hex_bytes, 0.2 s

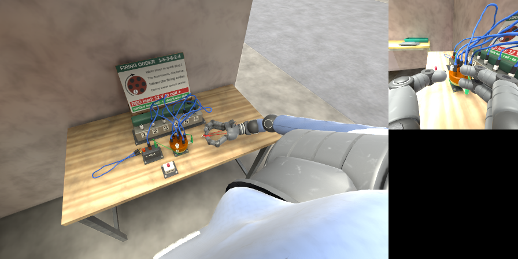R 56 732 572, -98 14 -10, -10 2 100, 25, tips 0 -24 158, 15 23 160, -15 23 160. Base. Head -38 50. Camera 899, 0 77 64, 100 0 0

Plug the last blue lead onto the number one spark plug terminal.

79F70B89A80D7D1860B2E8007588268008BF83E8008CE84C800800800800800
